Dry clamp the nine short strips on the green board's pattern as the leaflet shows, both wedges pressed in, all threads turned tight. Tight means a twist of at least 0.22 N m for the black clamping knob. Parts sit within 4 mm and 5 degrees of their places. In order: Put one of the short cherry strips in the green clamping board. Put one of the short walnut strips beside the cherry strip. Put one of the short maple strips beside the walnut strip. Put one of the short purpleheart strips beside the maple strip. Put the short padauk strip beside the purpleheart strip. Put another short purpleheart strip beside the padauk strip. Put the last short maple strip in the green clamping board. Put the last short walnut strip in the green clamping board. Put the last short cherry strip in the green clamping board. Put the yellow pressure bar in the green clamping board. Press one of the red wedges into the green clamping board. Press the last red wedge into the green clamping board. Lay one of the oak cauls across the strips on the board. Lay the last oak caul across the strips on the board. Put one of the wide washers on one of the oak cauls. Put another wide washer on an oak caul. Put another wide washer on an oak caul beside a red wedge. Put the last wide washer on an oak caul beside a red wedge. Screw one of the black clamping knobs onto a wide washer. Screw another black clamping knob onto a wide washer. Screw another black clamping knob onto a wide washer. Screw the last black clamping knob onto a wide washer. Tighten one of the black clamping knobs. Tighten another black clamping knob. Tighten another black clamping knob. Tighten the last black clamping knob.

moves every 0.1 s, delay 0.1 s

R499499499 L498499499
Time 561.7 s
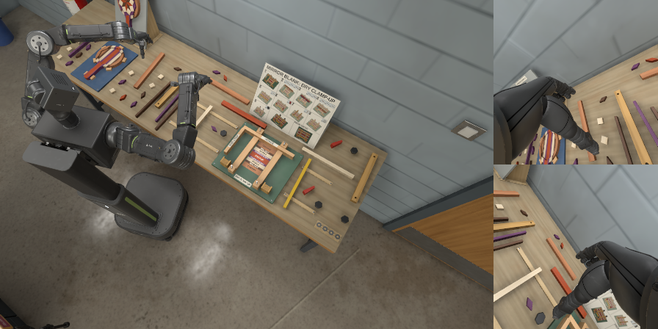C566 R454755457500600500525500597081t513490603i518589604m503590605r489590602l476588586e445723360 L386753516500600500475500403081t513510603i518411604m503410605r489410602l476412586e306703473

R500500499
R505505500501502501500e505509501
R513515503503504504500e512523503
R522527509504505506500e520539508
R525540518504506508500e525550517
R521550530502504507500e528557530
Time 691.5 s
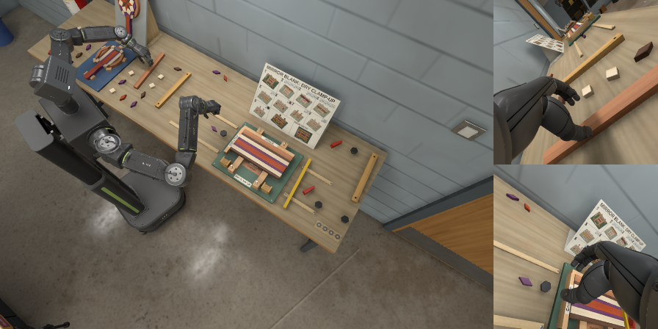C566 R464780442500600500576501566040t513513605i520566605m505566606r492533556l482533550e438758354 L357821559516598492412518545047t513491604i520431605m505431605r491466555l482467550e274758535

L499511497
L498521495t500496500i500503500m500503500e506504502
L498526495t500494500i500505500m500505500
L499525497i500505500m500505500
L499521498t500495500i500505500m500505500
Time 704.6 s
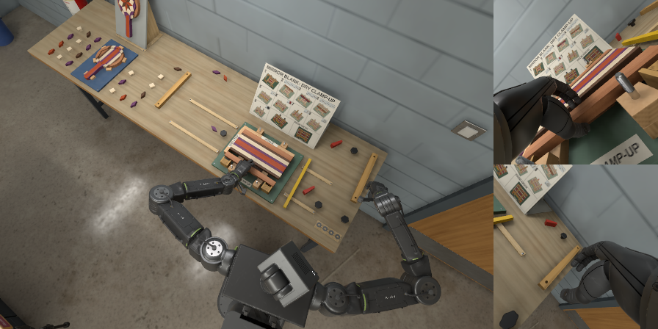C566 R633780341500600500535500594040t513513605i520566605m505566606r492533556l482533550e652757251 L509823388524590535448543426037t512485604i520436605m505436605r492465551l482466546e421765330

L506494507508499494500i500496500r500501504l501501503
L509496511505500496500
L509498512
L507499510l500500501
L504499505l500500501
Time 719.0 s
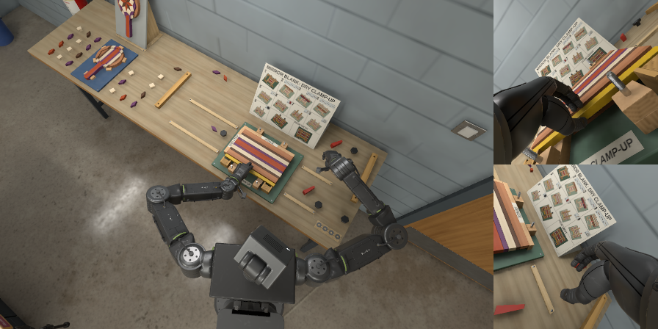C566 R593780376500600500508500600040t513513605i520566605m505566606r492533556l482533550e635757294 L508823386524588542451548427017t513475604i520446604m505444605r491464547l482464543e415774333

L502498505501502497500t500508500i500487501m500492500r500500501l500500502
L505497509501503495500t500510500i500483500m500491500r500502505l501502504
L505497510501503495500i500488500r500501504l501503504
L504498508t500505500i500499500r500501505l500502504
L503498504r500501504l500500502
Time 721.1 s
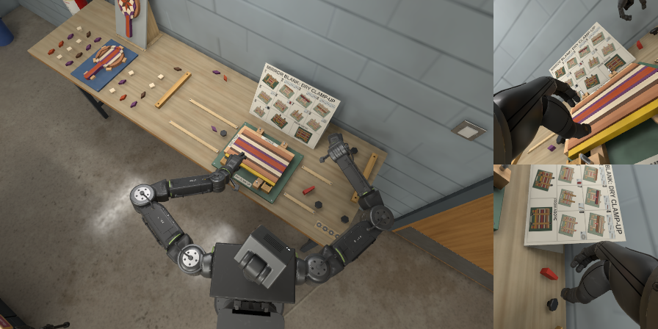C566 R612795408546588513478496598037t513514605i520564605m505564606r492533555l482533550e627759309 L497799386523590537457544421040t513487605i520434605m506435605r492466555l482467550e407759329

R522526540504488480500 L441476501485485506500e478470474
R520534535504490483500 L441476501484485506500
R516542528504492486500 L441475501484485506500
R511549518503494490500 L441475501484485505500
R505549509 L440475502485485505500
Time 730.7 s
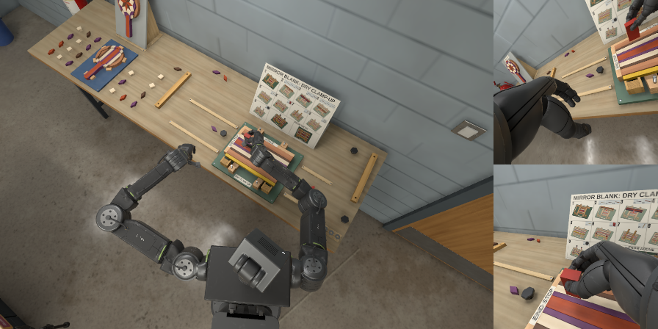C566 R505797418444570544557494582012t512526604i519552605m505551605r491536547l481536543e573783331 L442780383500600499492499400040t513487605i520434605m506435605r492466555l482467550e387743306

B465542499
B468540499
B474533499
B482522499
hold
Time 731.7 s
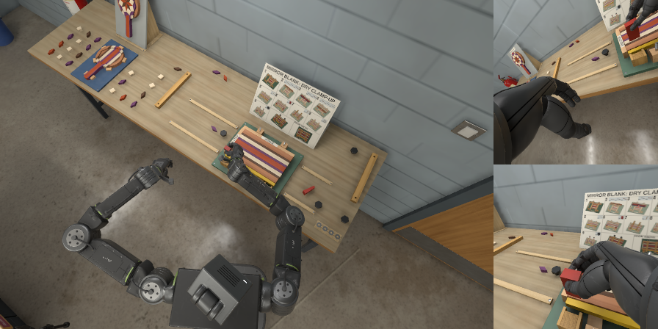C566 R483797402445570544557493582012t512526604i519552605m505551605r491536547l481536543e549783314 L420780367500600500491500400040t513487605i520434605m506435605r492466555l482467550e363743290

hold
hold
hold
hold
hold
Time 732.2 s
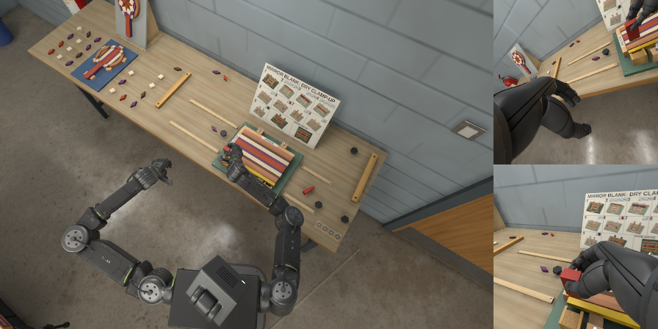C566 R483796402445570544557493582012t512526604i519552605m505551605r491536547l481536543e549783313 L419780367500600500491500400040t513487605i520434605m506435605r492466555l482467550e363743290

hold
R498509499498500496500t502520493i499489496m500490496
R495519500496499493500t503523491i498487495m500489495
R493527500495499490500t503524490i498486495m499488495
R492527500495499490500t503525490
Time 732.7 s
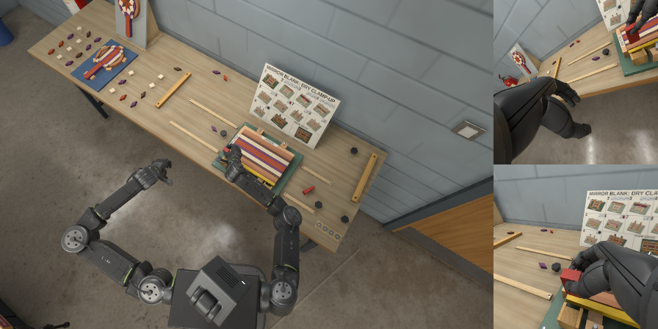C566 R481800402448574542556493582012t512527604i519551605m506551605r491536547l481536543e548783314 L419780367500600500491500400040t513487605i520434605m506435605r492466555l482467550e363743290

R495521500496500492500
R498513499498500496500
R500507499
hold
R501500499
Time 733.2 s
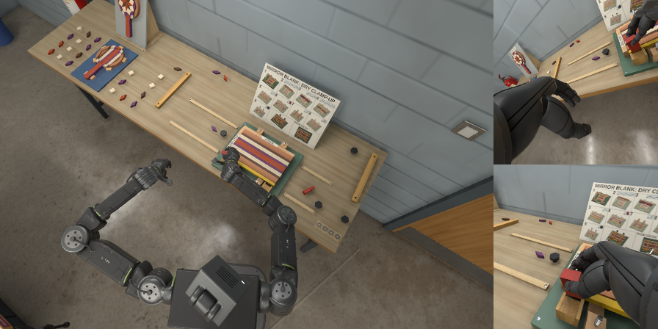C566 R480808403454580538555491583012t512526604i520551605m504550605r491536547l481536543e542784314 L419780367500600500491500400040t513487605i520434605m506435605r492466555l482467550e363743290

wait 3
R502501499
R502502499
hold
R500502500
R499501500500500499500
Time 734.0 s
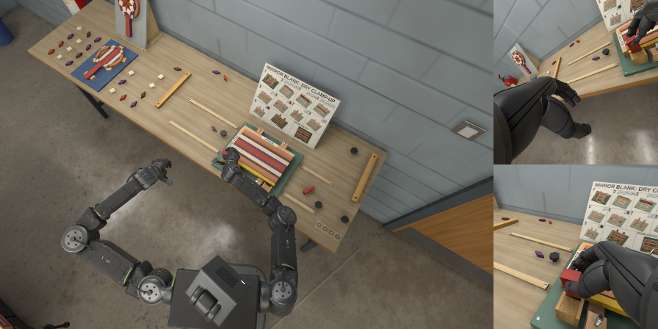C566 R480809403454580538555491583012t512526604i520551605m504550605r491536547l481536543e542784314 L419780367500600500491500400040t513487605i520434605m506435605r492466555l482467550e363743290

R499501500
hold
R501501499500500501500
R502501498
R503503498502500503500
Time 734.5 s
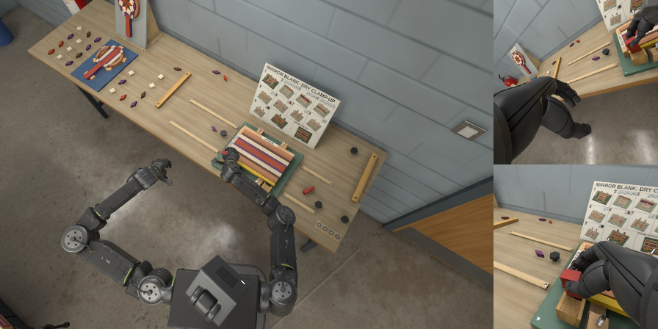C566 R479810403455581538555491583012t512526604i520551605m504550605r491536547l481536543e541784314 L419780367500600500491500400040t513487605i520434605m506435605r492466555l482467550e363743290

R504504497503500505500
R506504496504500506500
R506505496504500506500e511507495
R505506496505500507500
R505506496505500507500
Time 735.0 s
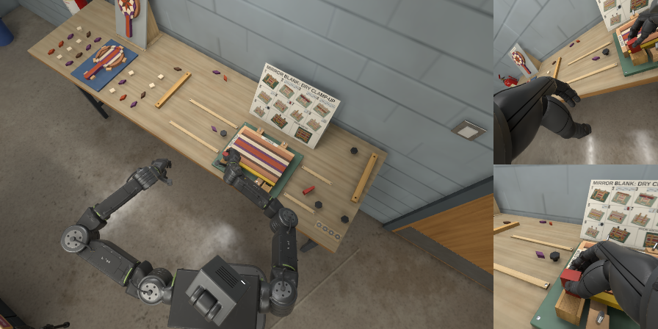C566 R481812402450576541556492583012t512526604i520551605m504550605r491536547l481536543e545788312 L419780367500600500491500400040t513487605i520434605m506435605r492466555l482467550e363743290

R504506497504500506500
R503506498
R502506499
R501506499
R501506499
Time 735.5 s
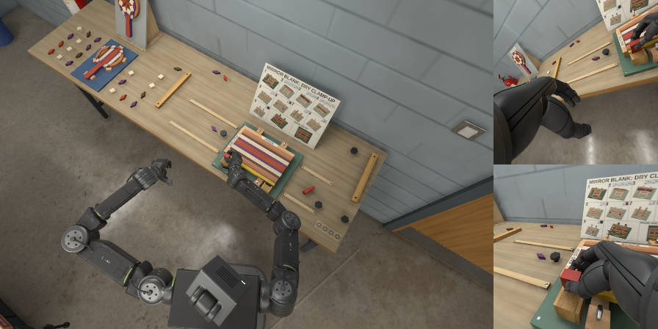C566 R482815402445570545556491582012t512526604i520551605m504550605r491536547l481536543e547791310 L419780367500600500491500400040t513487605i520434605m506435605r492466555l482467550e363743290

R501506499
R501506499
R501506499
R501507499
R501507499
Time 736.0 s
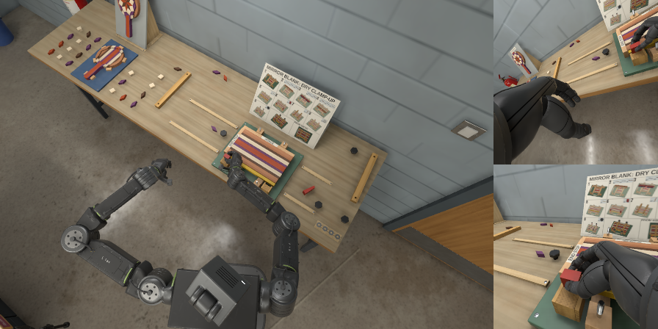C566 R482817402445570545556491582011t512526604i520551605m504550605r491536547l481536543e547792309 L419780367500600500491500400040t513487605i520434605m506435605r492466555l482467550e363743290

R501506499
R501504499
hold
hold
Ri498486494
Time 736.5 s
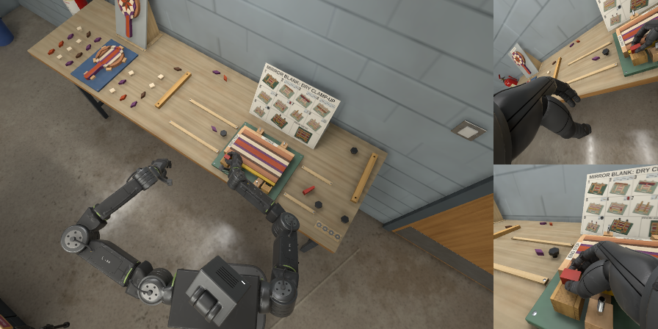C566 R482820402445570545556491582011t512527604i520551605m504550605r491536547l481536543e546793309 L419780367500600500491500400040t513487605i520434605m506435605r492466555l482467550e363743290

hold
hold
R501502499
R501503499
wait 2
R500501499
R500500499t501520493i497488496m501490496
Rt500508498i499495499m501496499
Rt500499500i501500500m499500500
R500500499t500499500i501501500m499501500
Rt500499500i500502500m499502500
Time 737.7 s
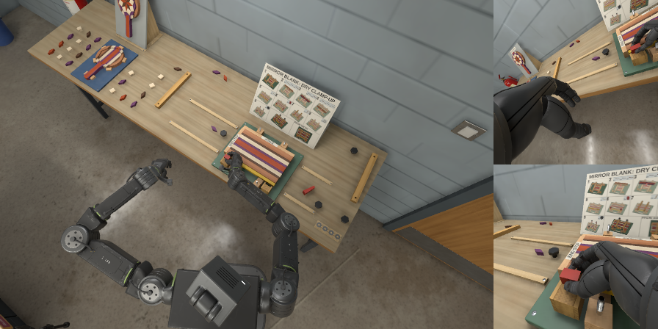C566 R482820402445570545556491582015t513525605i521553605m504552606r491536547l481536543e546793309 L419780367500600500491500400040t513487605i520434605m506435605r492466555l482467550e363743290

Rt500498500i500502500m500502500
Rt500495500i500505500m500505500r500500501l500500501
Rt500493500i500506500m501506500r500499504l500499503
Rt500494500i499504500r500499503l501498504
Rt499495500r500499505l500499503
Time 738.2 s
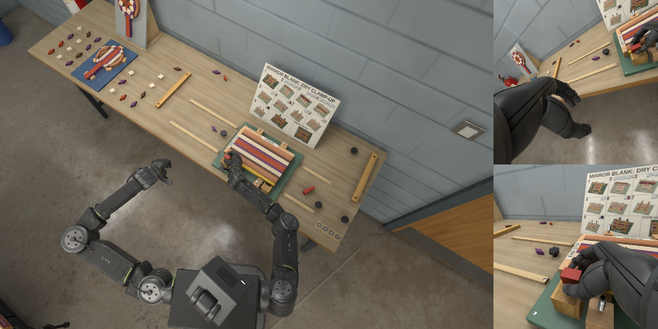C566 R482820402445570545556491582027t513519605i520559605m504558606r491535550l482534545e546793309 L419780367500600500491500400040t513487605i520434605m506435605r492466555l482467550e363743290

Rr500500503l501499504
Rt499498500r500501503
Rt499499500r500500502l501499502
Rt499500500
Rl500500501
Rt499501500r500499501
R501498499
R501487499t499502500
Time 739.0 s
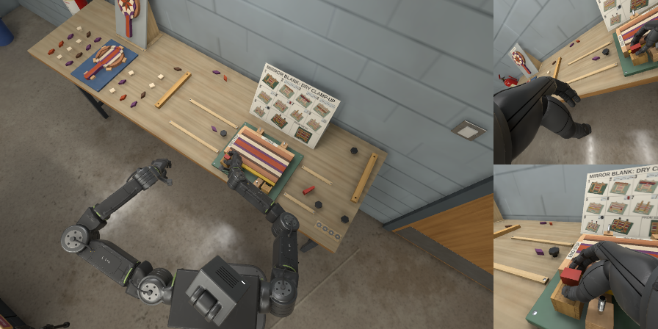C566 R482820402445570545556491582029t513518604i520559605m505559606r491534555l482533550e546793309 L419780367500600500491500400040t513487605i520434605m506435605r492466555l482467550e363743290

R501474499m501500500
R502460498t500501500e506482509
R503453497500499499500t500498500i500502500m500503500
R513456494499497494500t500495500i500505500m500505500
R524466489499494488500
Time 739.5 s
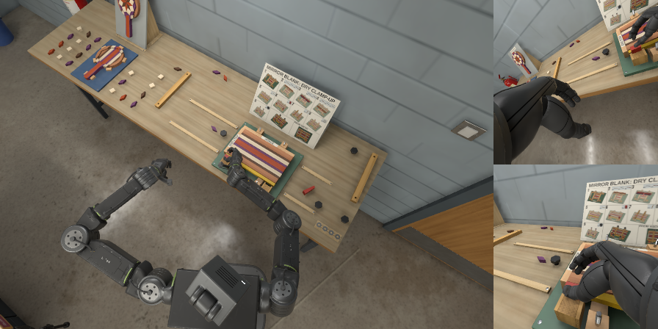C566 R482807402445571545556491583030t512518604i520560605m505561606r491534555l482533550e550787312 L419780367500600500491500400040t513487605i520434605m506435605r492466555l482467550e363743290

R535480485499492483500
R541491482498490480500e538483495
R543497481498489479500e539484492
R544500481498489479500e538484490
R543500481498489479500e536485488
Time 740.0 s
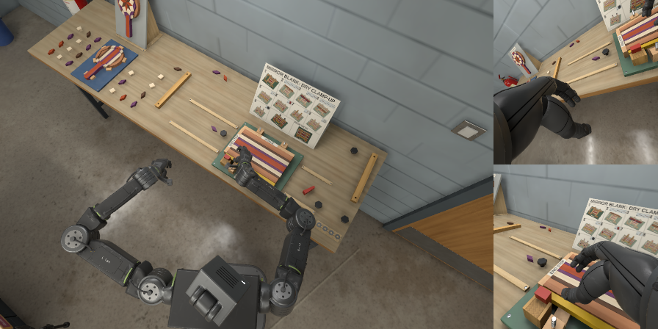C566 R498800395461584537541480589037t512514604i520564605m505564606r491534555l482533550e566780309 L419780367500600500491500400040t513487605i520434605m506435605r492466555l482467550e363743290

R543501480498490479500e534485487
R544501480497490479500
R544501480497489479500
R544501481497489478500
R543501481498489478500
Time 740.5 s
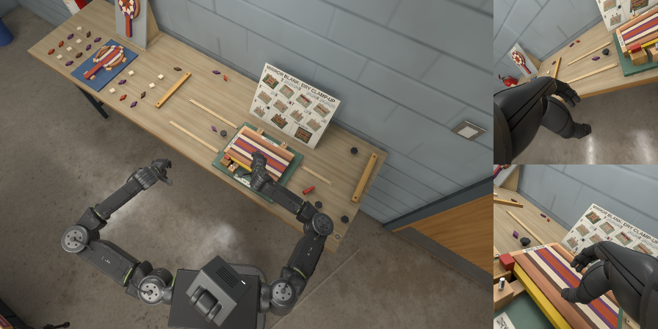C566 R515801388481593531522473594037t512514604i520564605m505564606r491534555l482533550e578775304 L419780367500600500491500400040t513487605i520434605m506435605r492466555l482467550e363743290

R543501480498490479500
R543501480498490479500e526485480
R542502480498490479500e525485479
R542502480498489479500e524484478
R542502480497490479500
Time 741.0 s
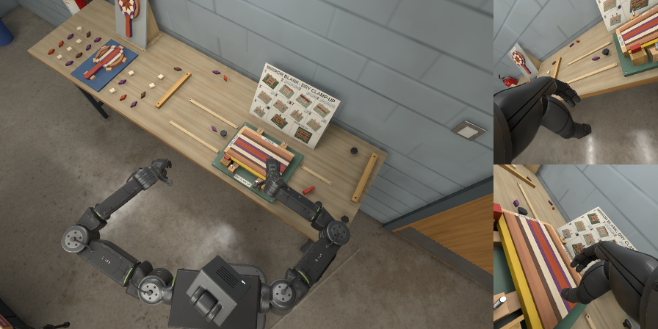C566 R536802379510596528495473596037t512514604i520564605m505564606r491534555l482533550e592767293 L419780367500600500491500400040t513487605i520434605m506435605r492466555l482467550e363743290

R542501480497490479500
R542501480498490479500
R543502480498490479500
R542502480498490479500
R542503480498490479500
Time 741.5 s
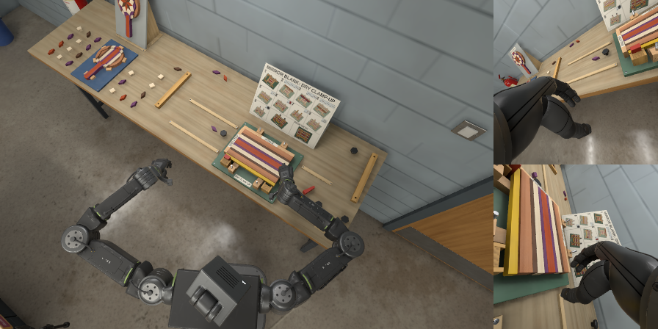C566 R553802371533590528475480595037t512514604i520564605m505564606r491534555l482533550e599764284 L419780367500600500491500400040t513487605i520434605m506435605r492466555l482467550e363743290

R542503480498490479500
R542505480498490479500
R539515481498491480500
R535528483498492482500
R525541488498494487500
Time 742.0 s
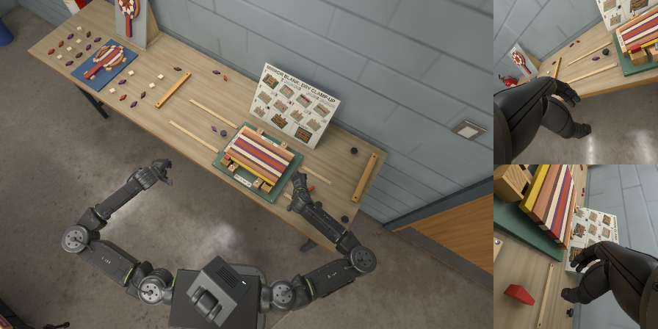C566 R572805363555577533456493590037t512514604i520564605m505564606r491534555l482533550e606762271 L419780367500600500491500400040t513487605i520434605m506435605r492466555l482467550e363743290

R515547492
R506537496500498497500e498509502
R501520498
hold
hold
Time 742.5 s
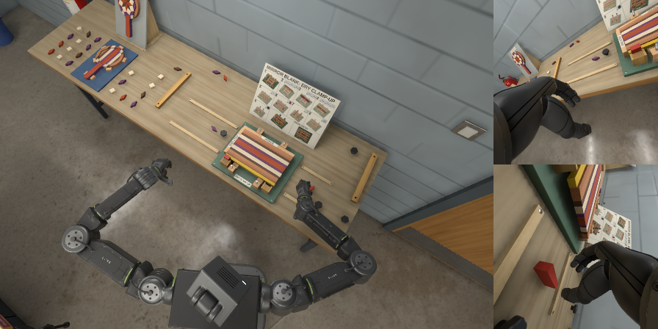C566 R579820360562571535451500587037t512514604i520564605m505564606r491534555l482533550e607765268 L420780367500600500491500400040t513487605i520434605m506435605r492466555l482467550e363743290

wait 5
R499499499
hold
hold
R499510499499501500500
R499521500t501504500i500497500m500496500
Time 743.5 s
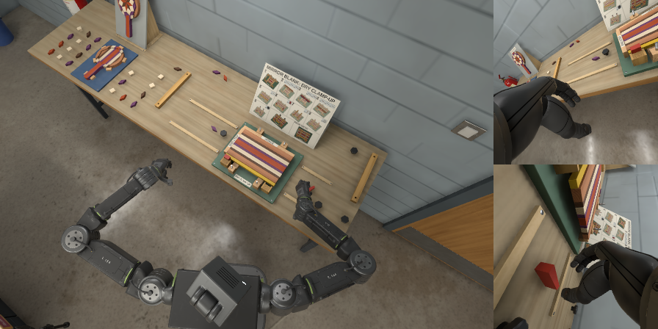C566 R579821360562571535451500587037t512514604i520564605m505564606r491534555l482533550e607765268 L419780367500600500491500400040t513487605i520434605m506435605r492466555l482467550e363743290

R499528500t501506500i500495500m500494500
R499527500i500495500m500494500
R500522499t500504500i500495500m500495500
R499516498t500504500i500495500
R500509498t500502500i500498500m500498499
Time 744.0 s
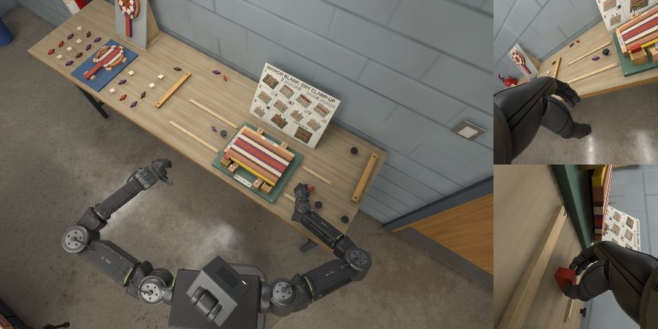C566 R579832360562571534452500587023t513521604i520557605m505556606r491534555l482533550e605770270 L420780367500600500491500400040t513487605i520434605m506435605r492466555l482467550e363743290

Rt500507498i500496499m500495498r500500499l500500499
Rt500501500i500499500m500499500r500500501l501500500
Rt500504499i500497499m500497499r500500499l500500499
Rt501508498i499495499m500496499r500500498l500500498
Rt501513496i499493498m500493497
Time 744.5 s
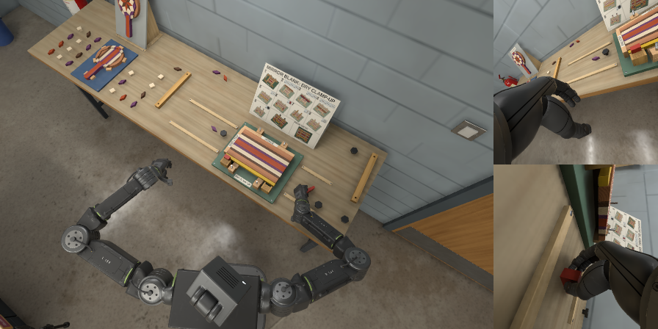C566 R579833360562571534451501587015t513525604i520554605m505553605r491534555l482533549e605770270 L419780367500600500491500400040t513487605i520434605m506435605r492466555l482467550e363743290

Rr500500498l501500498
Ri499494498m499494498r500500498l501501498
Rr500500498
Rr500500498l500500498
Rr500500498l500500498
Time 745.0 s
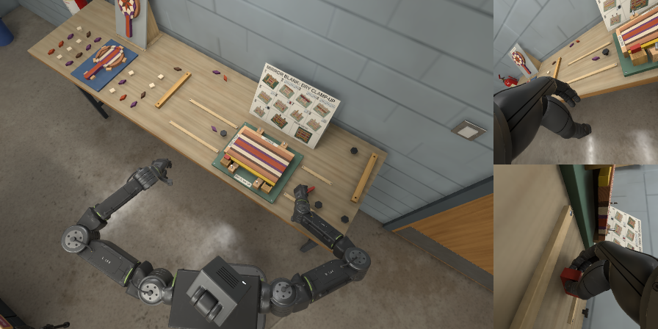C566 R579833360562571534451501587013t513527603i519553605m505551604r492534551l482534546e605770270 L419780367500600500491500400040t513487605i520434605m506435605r492466555l482467550e363743290

R499496499
R498481500500501501500r500501498l500500498
R497465500501502504500
R492458501501505509500
R487462501501507514500
R483472502501509518500t500511497r500501499l500501499
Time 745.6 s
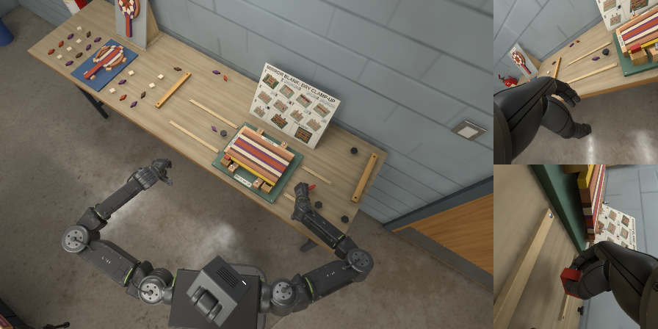C566 R577822361558575532455497589013t513527603i519553605m505551604r492535548l482534543e606766269 L420780367500600500491500400040t513487605i520434605m506435605r492466555l482467550e363743290

R482480503502510520500e499495505
R481486503502510520500e498496507
R482487502502510520500
R482488502502510520500
R482488502502510521500
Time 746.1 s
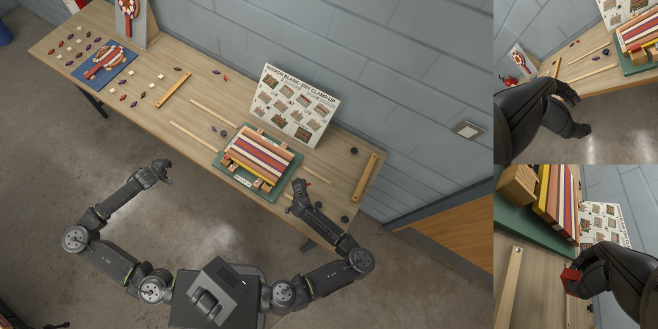C566 R568815362539588527471484594013t513527604i519552605m505551604r492535547l482535543e606765271 L419780367500600500491500400040t513487605i520434605m506435605r492466555l482467550e363743290

R482488502502510521500
R482488502502510521500
R482488502502510520500
R482489501502510520500
R482489501502510520500
